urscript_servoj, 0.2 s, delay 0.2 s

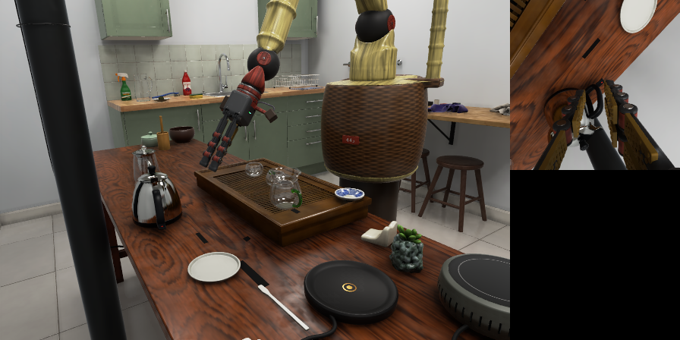R joints 8 25 48 78 46 -8 11, 739 -126 921, 54 -18 -82, 79 44 43, 27. Torso joints 333. Base. Camera 1308 469 1144, -74 -60 -29, -62 78 -4
servoj([0.1362, 0.4348, 0.8392, 1.3613, 0.8071, -0.1482, 0.1971])
rq_move(203)
set_torso([0.333])
set_base([0.000, 0.000, 0.0000])

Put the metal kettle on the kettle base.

servoj([0.1676, 0.4462, 1.0834, 1.1203, 0.4310, -0.3428, 0.2918])
set_base([0.000, 0.000, 0.0001])
